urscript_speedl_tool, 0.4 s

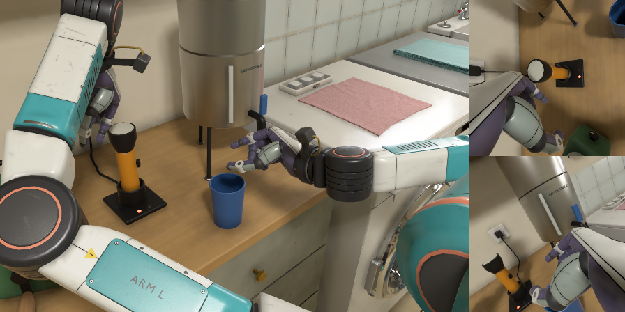R 3 411 657, -93 36 12, 8 -11 99, 26, tips 15 17 122, 15 78 123, 7 37 87, -8 31 78, -18 32 70. L -246 359 628, -32 86 -40, -4 -43 -90, 30, tips 15 -15 122, 15 -84 123, 7 -37 87, -9 -32 78, -19 -32 71. Camera 581, 0 53 85, 100 0 0

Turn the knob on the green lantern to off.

speedl(in_tool([-0.002, -0.001, -0.002, 0.00, 0.00, 0.00]), a=5) # right
rq_move(185) # right
set_thumb([0.000, 0.000, 0.000]) # right
set_index([0.000, 0.000, 0.000]) # right
set_middle([0.000, 0.000, 0.000]) # right
set_ring([0.000, 0.000, 0.000]) # right
set_little([0.000, 0.000, 0.000]) # right
speedl(in_tool([0.022, 0.019, 0.145, -0.57, -0.39, 0.04]), a=5) # left
rq_move(176) # left
set_thumb([0.000, 0.007, 0.000]) # left
set_index([0.000, 0.007, 0.000]) # left
set_middle([-0.001, 0.001, 0.000]) # left
set_ring([0.000, 0.001, -0.005]) # left
set_little([0.001, 0.000, -0.001]) # left
